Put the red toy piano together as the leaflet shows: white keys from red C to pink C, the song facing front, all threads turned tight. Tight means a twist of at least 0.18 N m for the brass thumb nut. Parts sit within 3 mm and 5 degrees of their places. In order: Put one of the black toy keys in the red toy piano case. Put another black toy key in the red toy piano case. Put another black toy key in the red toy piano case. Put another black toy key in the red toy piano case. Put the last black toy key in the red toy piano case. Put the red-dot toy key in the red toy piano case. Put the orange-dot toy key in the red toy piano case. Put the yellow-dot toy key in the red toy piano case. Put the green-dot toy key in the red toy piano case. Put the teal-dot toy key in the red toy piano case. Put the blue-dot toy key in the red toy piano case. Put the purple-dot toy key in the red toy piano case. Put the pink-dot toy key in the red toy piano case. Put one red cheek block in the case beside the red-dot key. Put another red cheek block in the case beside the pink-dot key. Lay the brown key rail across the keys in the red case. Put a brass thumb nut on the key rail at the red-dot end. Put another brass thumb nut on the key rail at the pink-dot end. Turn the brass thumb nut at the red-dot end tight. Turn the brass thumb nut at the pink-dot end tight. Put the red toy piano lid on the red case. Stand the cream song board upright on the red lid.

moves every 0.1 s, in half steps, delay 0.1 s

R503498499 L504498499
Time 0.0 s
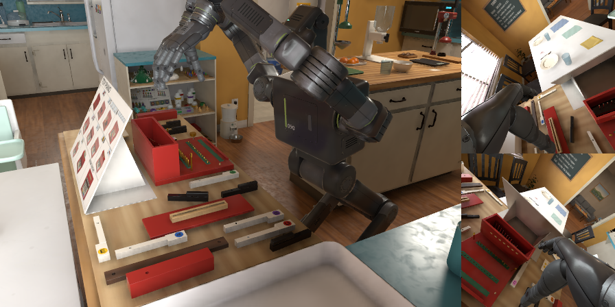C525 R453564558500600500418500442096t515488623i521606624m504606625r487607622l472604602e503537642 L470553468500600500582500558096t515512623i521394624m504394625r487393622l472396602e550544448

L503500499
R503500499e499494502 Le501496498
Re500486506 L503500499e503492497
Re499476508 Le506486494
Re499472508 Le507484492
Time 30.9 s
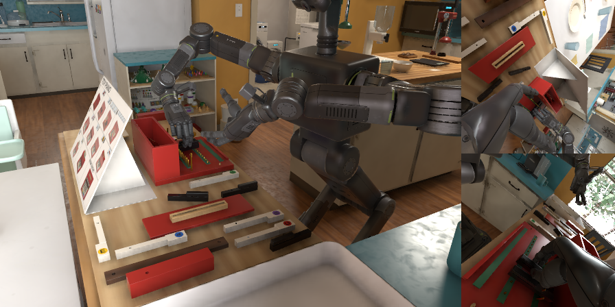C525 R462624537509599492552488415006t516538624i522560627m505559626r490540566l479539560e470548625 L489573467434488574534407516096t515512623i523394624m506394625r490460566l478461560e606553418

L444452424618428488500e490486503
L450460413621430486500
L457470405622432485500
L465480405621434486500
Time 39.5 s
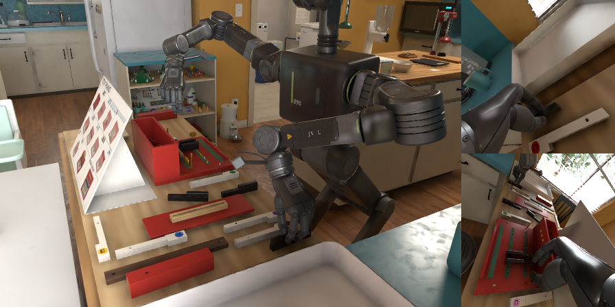C525 R454598553500600500501500400019t515530624i523564626m506564625r490540566l479539560e488538644 L535629419500600500449500586008t515466626i522443626m504443626r490460566l479461559e593557418

Lt500482493i499508497m501506496
hold
hold
L501488504500514500500
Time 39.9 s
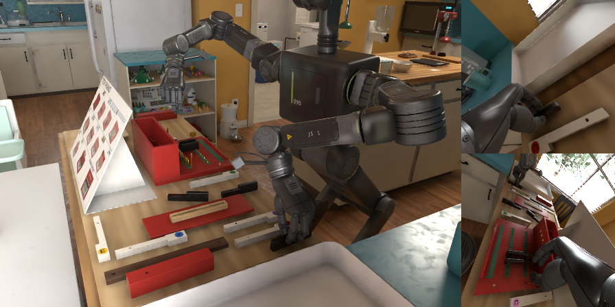C525 R454598552500600500501500400019t515530624i523564626m506564625r490540566l479539560e488538644 L535630419500600500449500586007t515464625i521442626m504442625r490460566l479461559e593558418

L499480508500528500500
L497472520500544500500
L496470530500552500500
L492470542499558502500
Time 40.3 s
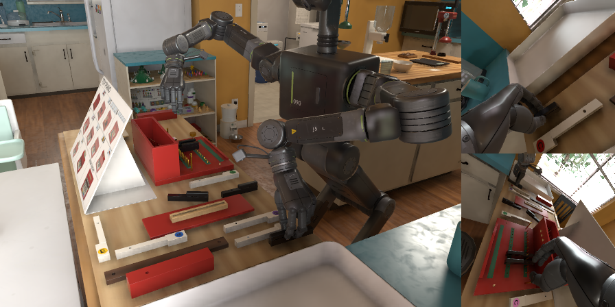C525 R454598552500600500501500400019t515530624i523564626m506564625r490540566l479539560e488538644 L535627420500600500464500593007t515464625i521442626m504442625r490460566l479461559e596556418

L490474547501558503500e525482502
L486476552501558503500
L482476557500558500500
L477474562500558500500
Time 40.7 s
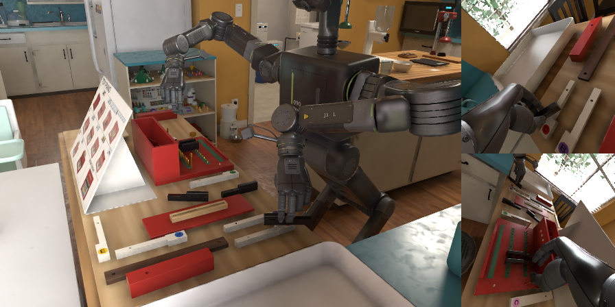C525 R454598553500600500501500400019t515530624i523564626m506564625r490540566l479539560e488539644 L532621430499600500504500600007t515464625i521442626m504442625r490460566l479461559e601553418

L474478563502558501500
L474478565501558503500e499484504
L471478566501558503500
L468476569502560501500
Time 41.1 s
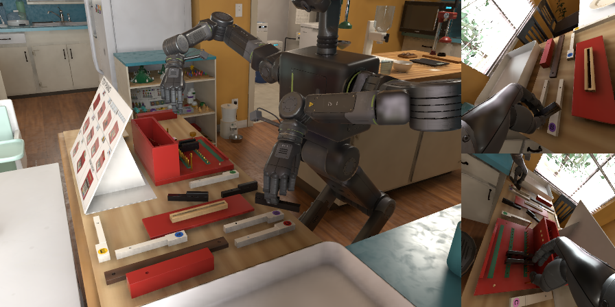C525 R454598553500600500501500400019t515530624i523564626m506564625r490540566l479539560e488538644 L527617442499600500543500590007t515464625i521442626m504442625r490460566l479461559e601551419

L464478568502558501500
L462478567502558501500
L461478571501558503500e474484508
L459478570501558503500e469484510
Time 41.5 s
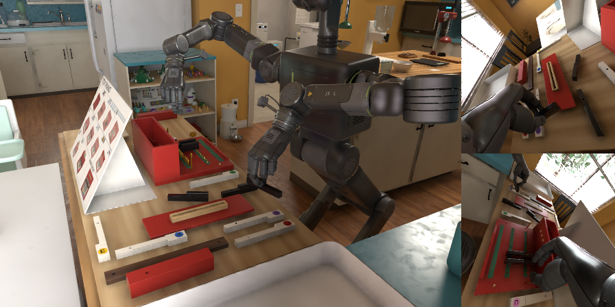C525 R454598553500600500501500400019t515530624i523564626m506564625r490540566l479539560e488538644 L520613457499600501576500565007t515464625i521442626m504442625r490460566l479461559e597548420

L456478572502558501500e465486509
L452480572502558501500e461486510
R501498498 L452480572502558501500
L450480572502558501500
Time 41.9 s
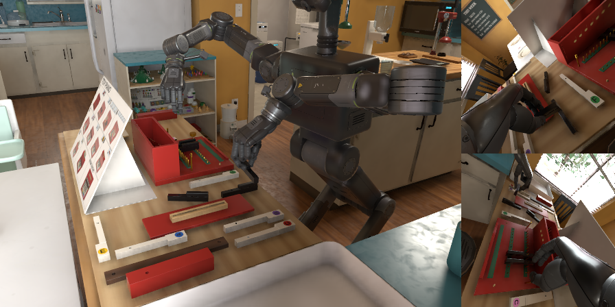C525 R454598553500600500501500400019t515530624i523564626m506564625r490540566l479539560e488538644 L511609471500600502596500529007t515464625i521442626m504442625r490460566l479461559e590545422

L448480571504558501500
L446482570504558501500
L445484568502558501500e437500525
L443488567502560501500e433502528
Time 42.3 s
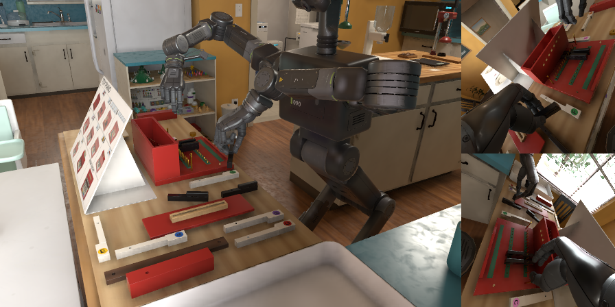C525 R454598552500600500501500400019t515530624i523564626m506564625r490540566l479539560e488538644 L500605486501600504599500489007t515464625i521442626m504442625r490460566l479461559e579544425

L444490565502560501500
L444494563502558501500
L445500562502558501500
L444508559502560501500
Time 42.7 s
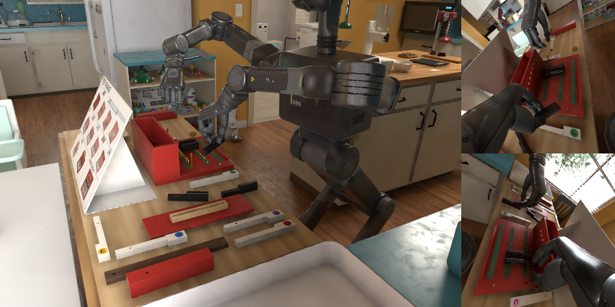C525 R454598553500600500501500400019t515530624i523564626m506564625r490540566l479539560e488538644 L488603500503600504587499450007t515464625i521442626m504442625r490460566l479461559e564546431

L448518554500560500500
L457532546501556503500
L466542537501552503500
L478546522501534503500e463546534
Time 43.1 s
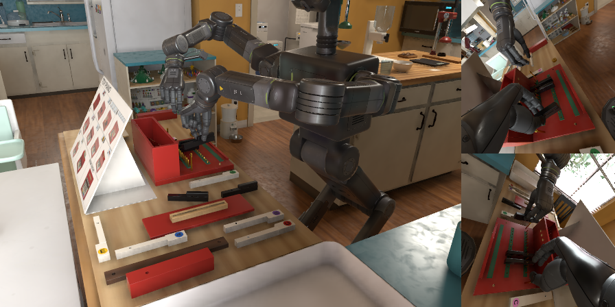C525 R454598552500600500501500400019t515530624i523564626m506564625r490540566l479539560e488538644 L477607511505600503559500420007t515464625i521442626m504442625r490460566l479461559e548558441

L490540509e481524519
L499524502499502502500
L503508499
L503500499
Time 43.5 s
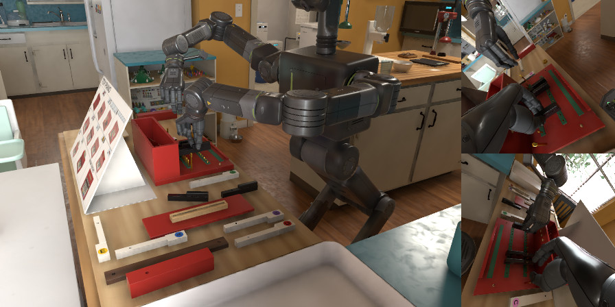C525 R454598552500600500501500400019t515530624i523564626m506564625r490540566l479539560e488538644 L474615514505600503547501412007t515464625i521442626m504442625r490460566l479461559e543565445

hold
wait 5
L504496499
hold
hold
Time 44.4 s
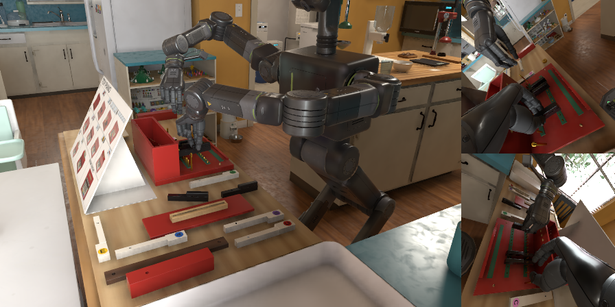C525 R454598552500600500501500400019t515530624i523564626m506564625r490540566l479539560e488538644 L474615514504600503547500412007t515464625i521442626m504442625r490460566l479461559e544565445

L503498499
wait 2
L501500498501502498500
L501502496501502496500
L501502496501502496500
hold
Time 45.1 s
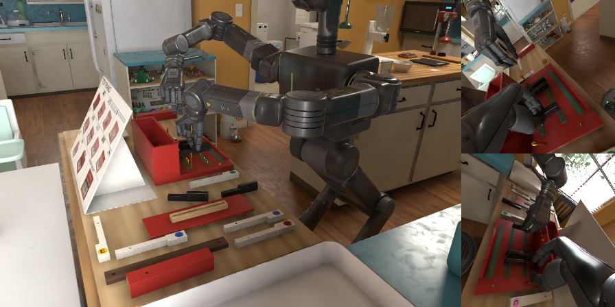C525 R454598552500600500501500400019t515530624i523564626m506564625r490540566l479539560e488538644 L473616514506600503546500411007t515464625i521442626m504442625r490460566l479461559e543566445

L501502498501500498500
L503504499
L503506499
L503506499
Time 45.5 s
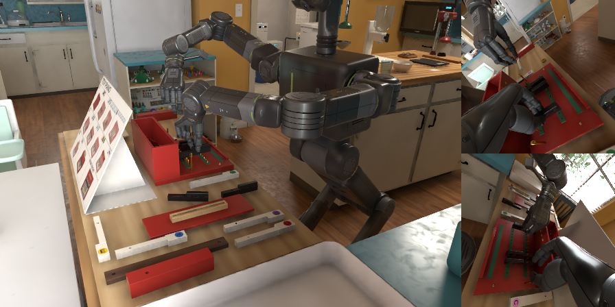C525 R454598552500600500501500400019t515530624i523564626m506564625r490540566l479539560e488538644 L473617514507600504546500411007t515464625i521442626m504442625r490460566l479461559e543567446

L503508499
L504508499
L504510501
L503514499
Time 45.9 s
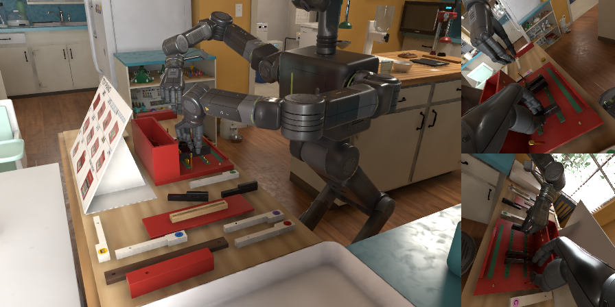C525 R454598552500600500501500400019t515530624i523564626m506564625r490540566l479539560e488538644 L473618514507600504546500411007t515464625i521442626m504442625r490460566l479461559e543568446

L501516498t498497499i500503499m500501501
L499516496t497495499i500506498m499502502
L499516496t497493498i500508497
L499512497t498489497i500510496m499505499
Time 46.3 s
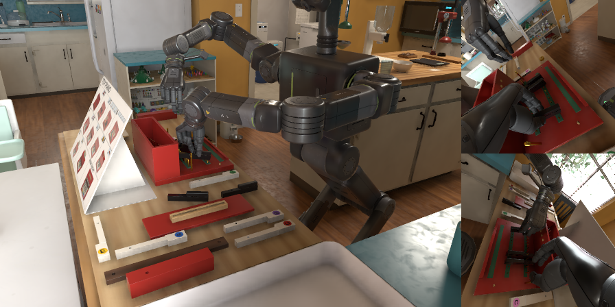C525 R454598553500600500501500400019t515530624i523564626m506564625r490540566l479539560e488538644 L474621514507600504546500411009t515465625i521442626m504441626r490460566l479461559e543570446

L501508498t499486496i499511496m500506497
Lt500483494i499511496m501507495
hold
hold
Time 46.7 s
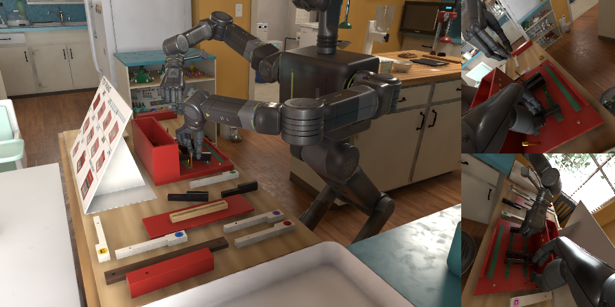C525 R454598553500600500501500400019t515530624i523564626m506564625r490540566l479539560e487538644 L474623514507600504546500411008t514466625i522444625m503442626r490460566l479461559e543571446

hold
Rt500498501i500502500m500501500 Lt499497499i499500500m500501500
Lt500499500m500501500
Rt500499500 Lt500501500i500499500m500499500
hold
Lt500501500i500499500m500498500
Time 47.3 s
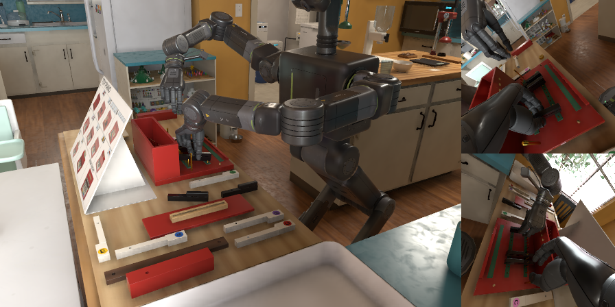C525 R454598553500600500501500400022t515529625i523566626m506565625r490540566l479539560e487538644 L473623514507600504546500411011t514468625i521442626m503441626r490460566l479461559e543571446

Lt500502500i500498500m500498500
Lt500505500i500495500m500495500
Lt501503499i501495499m501496499
Lt501501499m502498499
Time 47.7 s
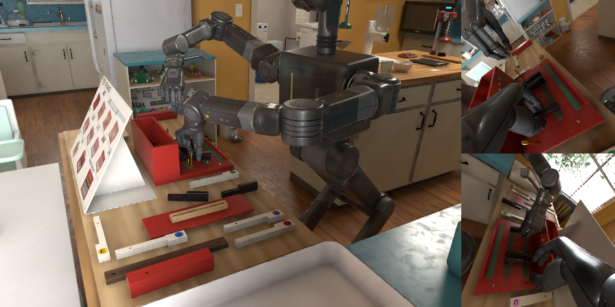C525 R454598552500600500501500400022t515529624i523566626m506565625r490540566l479539560e487538644 L473624513507600503546500411018t514471625i522438626m503437626r490460566l479461559e543571446

Li502499500
Lm502500500
Lt500499500
hold
L503492499
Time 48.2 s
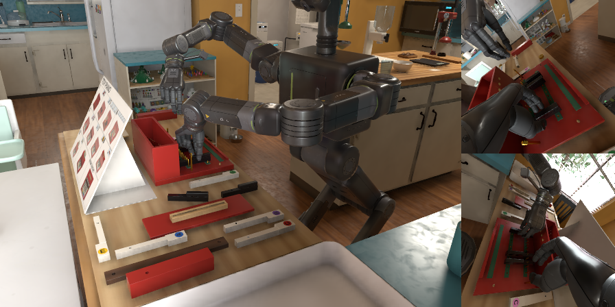C525 R454598552500600500501500400022t515529624i523566626m506565625r490540566l479539560e488538644 L473623513507600504546500411019t515471624i524436625m506436625r490460566l479461559e543571446

R503494497 L503482499
R506480487 L503470499
R510466470 L503460497
R517464438 L503454484500496500500e510472491
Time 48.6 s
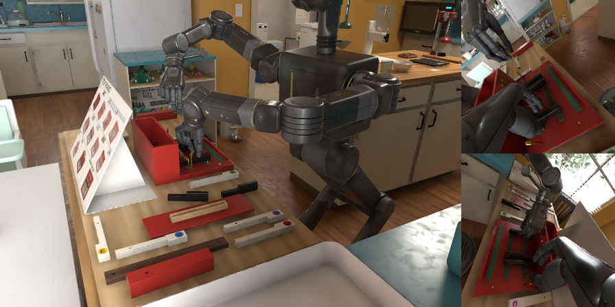C525 R454596551500600500501500400022t515529624i523566626m506565625r490540566l479539560e487537643 L473620513507600504546500411019t515470624i524437625m506436625r490460566l479461559e543570446

R524474411 L505452466499490502500e520466479
R528488393 L506448439499474502500e538460462
R530500388500502500500 L507442418499456504500e555452451
R530508388e468468402 L507436405497444503500e564442450
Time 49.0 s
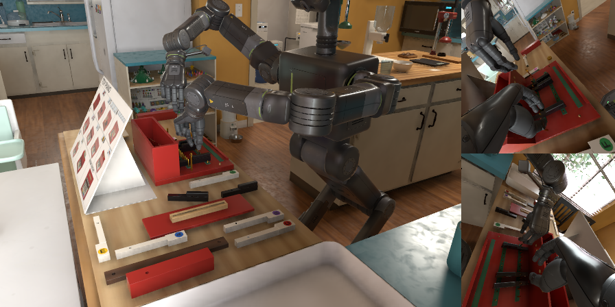C525 R459592533500600500501500400022t515529624i523566626m506565625r490540566l479539560e484525629 L474610505506600504556500417019t515470624i524437625m506436625r490460566l479461559e547563442

R531512390e462492407 L507432401497442503500e566438457
R529518391e457510409 L505432400497442503500e562438466
R528522393e460518406 L502432401497442503500
R526524393497502501500e464524403 L500430401496440501500
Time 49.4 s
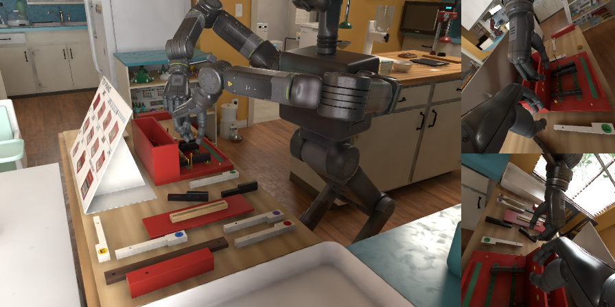C525 R464595511500600501500501400022t515529624i523566626m506565625r490540566l479539560e477521609 L474597485502600504584500446019t515470624i524437625m506436625r490460566l479461559e560551433

R526528395e467532404 L501430403496442501500
R524526407e463552422 L499436417496448501500
R523528419e453588440 L499448430496456501500
R518526434e447622457 L497456440496462501500
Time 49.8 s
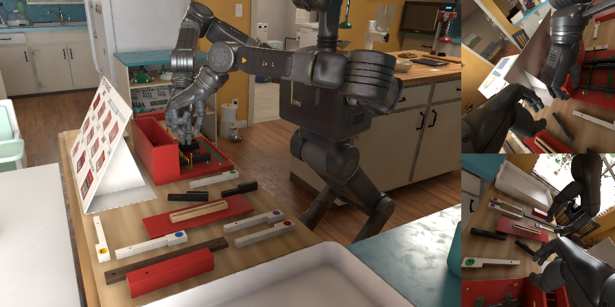C525 R470601490500600501500501400022t515529624i523566626m506565625r490540566l479539560e470528591 L474584466501600502598500482019t515470624i524437625m506436625r490460566l479461559e569540431

R508518458498502499500e464598471 L497464448497472501500
Re485548488 L495476458498484499500
L498486474498492499500
hold
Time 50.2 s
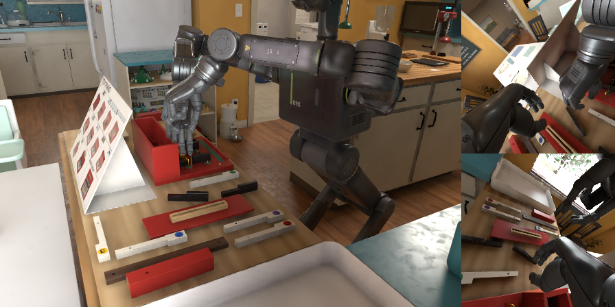C525 R471604483500600500499500400022t515529624i523566626m506565626r490540566l479539560e463545584 L473578456500600500600500500019t515470624i524437625m506436625r490460566l479461559e572536431

R504498501
hold
hold
R502498501
hold
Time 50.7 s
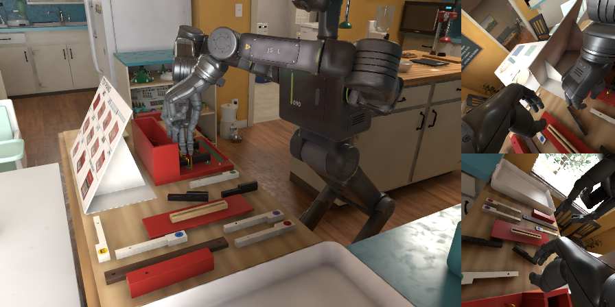C525 R471604483500600500499500400022t515529624i523566626m506565626r490540566l479539560e463546584 L473578455500600500600500500019t515470624i524437625m506436625r490460566l479461559e572536431

L502498505
hold
hold
hold
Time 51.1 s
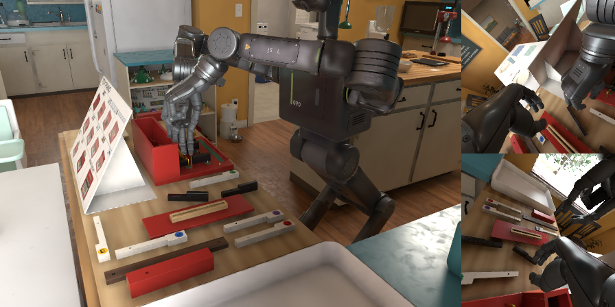C525 R471604483500600500499500400022t515529624i523566626m506565626r490540566l479539560e463545584 L473578456500600500600500500019t515470624i524437625m506436625r490460566l479461559e572536431

R505488523500502500500e503486522 L499498502500514500500t500502500i500498500m500498500
R507478547500504500500e510464546 L500504506497528501500
R508466575499506502500e518448570 L501526511496542501500
R509462590500506500500e521458587 L499548515495550502500
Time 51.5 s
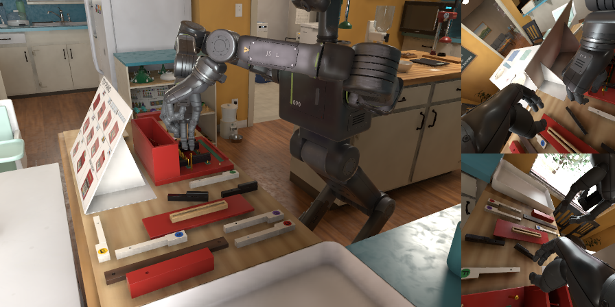C525 R472602489500600500497500400022t515529624i523566626m506565626r490540566l479539560e463542589 L472579456500600499599500487022t514472624i524435625m506435625r490460566l479461559e571537431

R506460599500506500500e519482598 L499568515495554502500
R503464602502506501500e519502604 L499576515495556502500
R498466603502506501500 L502578513495556502500
R495470606503506499500 L504578514494556504500
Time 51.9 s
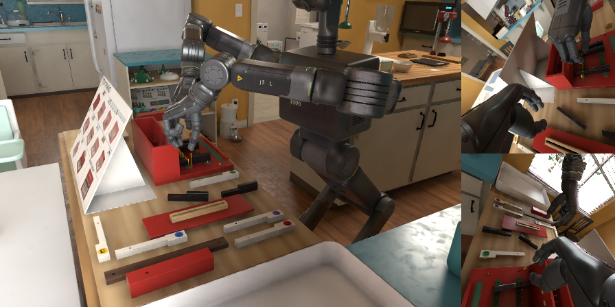C525 R473594509499600499493499400022t515529624i523566626m506565626r490540566l479539560e468537608 L472593459497600495587500451023t514472624i524435625m506434625r490460566l479461559e569548428

R491474607501508498500 L506572515494556504500
R486480607502508501500 L506568515496556505500
R482484608502508501500 L508562513496556505500e478550507
R480486607502508501500 L509556510498556506500e480544510
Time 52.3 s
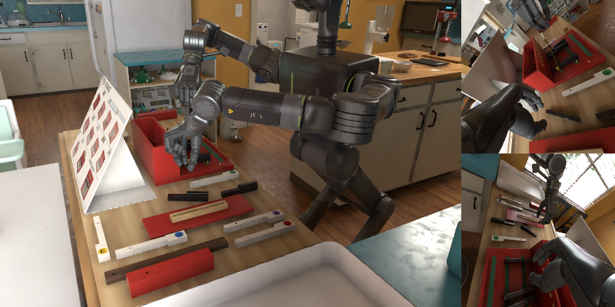C525 R470590530500600499487499401022t515529624i523566626m506565626r490540566l479539560e474543630 L472608462492600494562500422023t514472624i524435625m506434625r490460566l479461559e565561428

R478486607503508499500 L510546508497554508500e479538512
R476486606503508499500 L512540508497556508500e478536514
R476488606502508501500 L513532506497556508500e475528517
R477490604502508501500 L513528505498554506500
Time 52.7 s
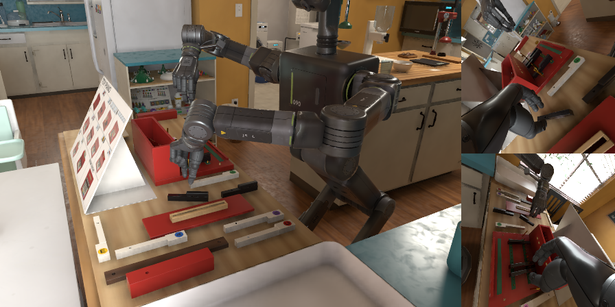C525 R465587552500600499482499402022t515529624i523566626m506565626r490540566l479539560e484557647 L474618464486599497528501404023t514472624i524435625m506434625r490460566l479461559e561570430

R480488590502506501500 L512522502499544504500
R485490569502504501500 L510518501499534504500
R491494537 L507510498499520502500
L503502497
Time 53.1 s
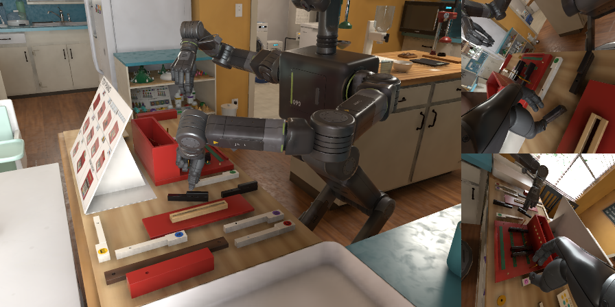C525 R461586568499600499478499402022t515529624i523566626m506565626r490540566l479539560e493570656 L475622465482598500499500400023t514472624i524435625m506434625r490460566l479461559e556574433

hold
hold
hold
hold
hold
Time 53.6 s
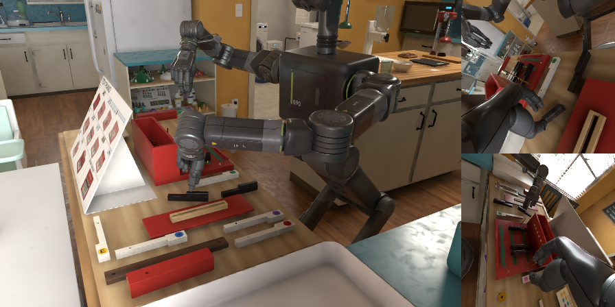C525 R461586569499600500478500402022t515529624i523566626m506565626r490540566l479539560e493571656 L476622465483599501497500400023t514472624i524435625m506434625r490460566l479461559e556574434

hold
hold
hold
R504496499 L503498497
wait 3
L502512501
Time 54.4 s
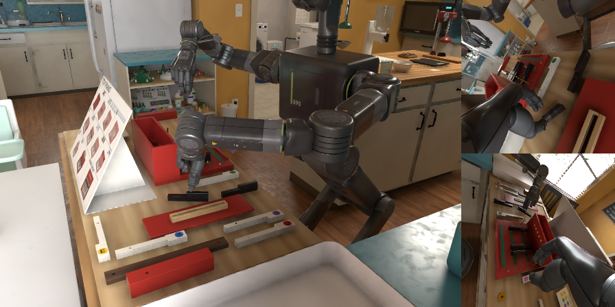C525 R461586569499600500478500402022t515529624i523566626m506565626r490540566l479539560e493571656 L476622464483599501497500400023t514472624i524435625m506434625r490460566l479461559e556574434

L502528501500498500500
L502536501
L503532499
L503518499
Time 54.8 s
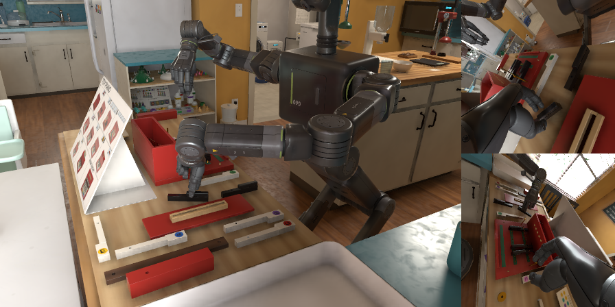C525 R461586569499600500478500402022t515529624i523566626m506565626r490540566l479539560e493571656 L476628464483599500498500400023t514472624i524435625m506434625r490460566l479461559e556577434

hold
hold
Lt501492500i497507500m498507500
Lt501490500i497508500m498509500
Li498508500m498507500
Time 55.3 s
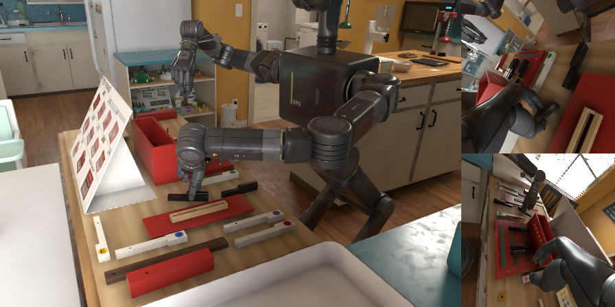C525 R461586569499600500478500402022t515529624i523566626m506565626r490540566l479539560e493571656 L476630464483599500498500400020t515470625i523436626m506436625r490460566l479461559e556578434

hold
Lt500493499i500507499m499504500
Lt501490498i500510498m500506499
Lt501488496i499512496m500507498
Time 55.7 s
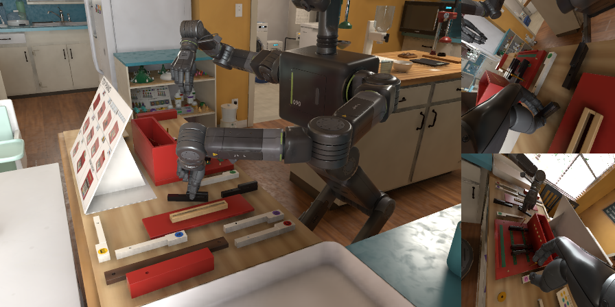C525 R461586569499600500478500402022t515529624i523566626m506565626r490540566l479539560e493571656 L476629464483599500498500400009t515465625i521442626m504441626r490460566l479461559e556578434

Lt501485495i499513495m501507497
Lt501482493i499509496m501507496
Lt502479492i499507497m501506495
hold
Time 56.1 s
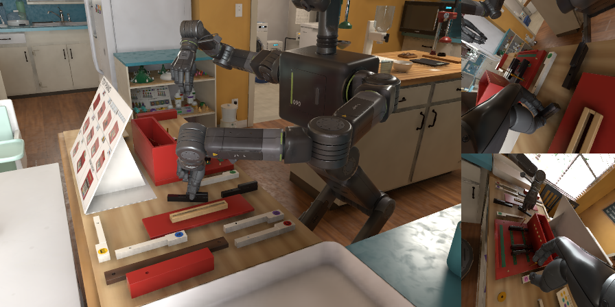C525 R461586569500600500478500402022t515529624i523566626m506565626r490540566l479539560e493571656 L476630464483599500498500400007t515466625i522444626m504443626r490460566l479461559e556578434

hold
L502498501
hold
hold
L502498501
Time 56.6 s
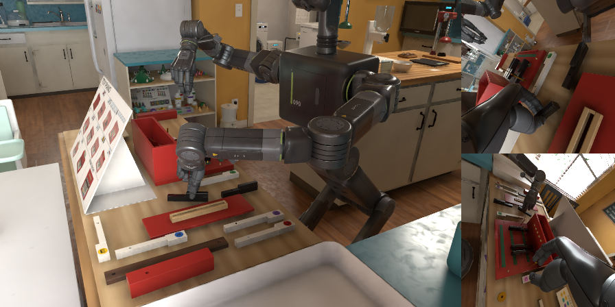C525 R461586569499600500478500402022t515529624i523566626m506565626r490540566l479539560e493571656 L475630464483599500498500400007t515463624i521442626m504442625r490460566l479461559e556578434

hold
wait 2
L503476503
L507452511501498503500e508472490
L520428528500494500500
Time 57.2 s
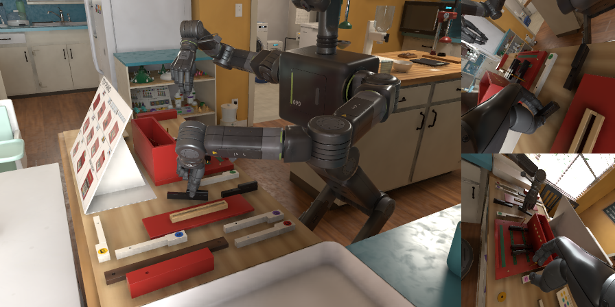C525 R461586569500600500478500402022t515529624i523566626m506565626r490540566l479539560e493571656 L475627465483599500498500400007t515463624i521441626m504442625r490460566l479461559e556578434

L532422549500490500500
L537426572501486498500
L538440587501484498500e519462488
R503498499 L532454598501482498500e508462496
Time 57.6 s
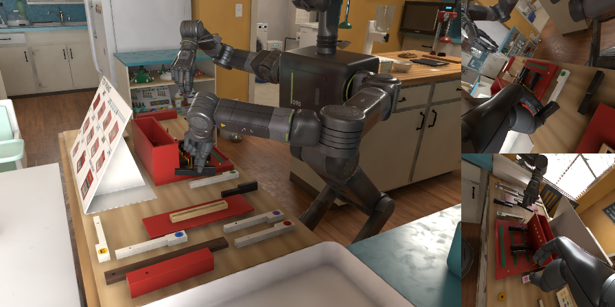C525 R461586569499600500478500402022t515529624i523566626m506565626r490540566l479539560e493571656 L481613476483599499506500400007t515463624i521441626m504442625r490460566l479461559e560570430

L525466606501480498500e491464508
L513476610503476497500e477468518
L500484610503476497500e462468529
L480494607503474497500e446468545
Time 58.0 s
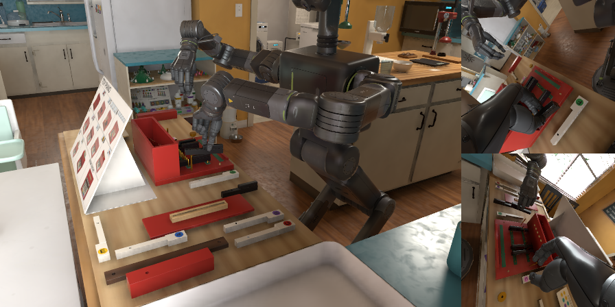C525 R461586569500600500478500402022t515529624i523566626m506565626r490540566l479539560e493571656 L485607497485599497521500402007t515463624i521441626m504442625r490460566l479461559e559563431

L463502602501472496500
L445518587501472496500
L438530570503474499500
L450538540502480501500
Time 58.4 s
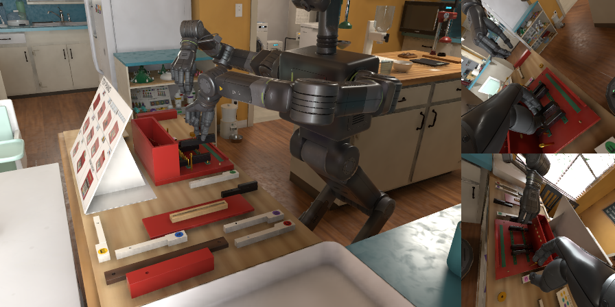C525 R461586569499600500478500402022t515529624i523566626m506565626r490540566l479539560e493571656 L476609517489599495539500408007t515463624i521441626m504442625r490460566l479461559e547557442

L471536516502488501500
L489524501
hold
hold
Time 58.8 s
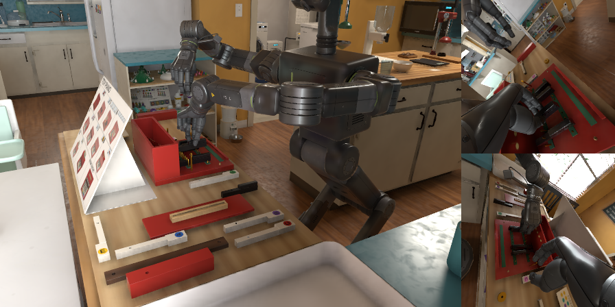C525 R461586569499600500478500402022t515529624i523566626m506565626r490540566l479539560e493571656 L471615521489599495545501411007t515463624i521441626m504442625r490460566l479461559e542560448

hold
hold
hold
hold
L503498497
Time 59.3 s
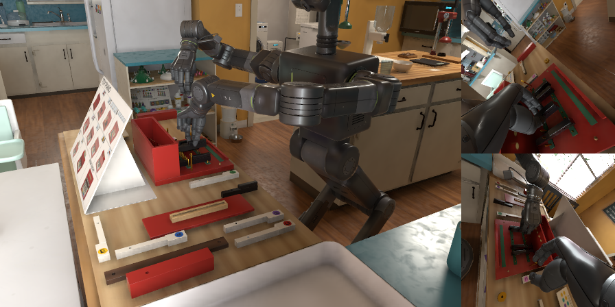C525 R461586569499600500478500402022t515529624i523566626m506565626r490540566l479539560e493571656 L470615521489599495545501411007t515463624i521441626m504442625r490460566l479461559e542560448

hold
hold
hold
L503500499503502499500
L503502497506506496500
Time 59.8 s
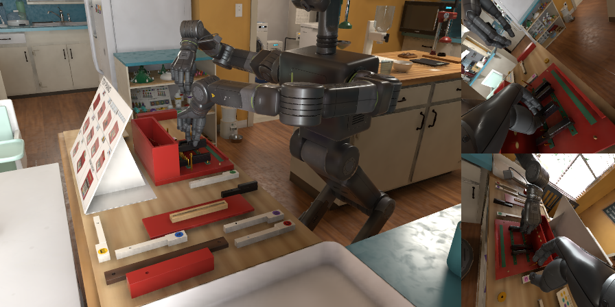C525 R461586569499600500478500402022t515529624i523566626m506565626r490540566l479539560e493571656 L471615521489599495545501411007t515463624i521441626m504442625r490460566l479461559e542561448

L503504497506506496500
L503502497506504496500
L503504499
L503506499e497498503
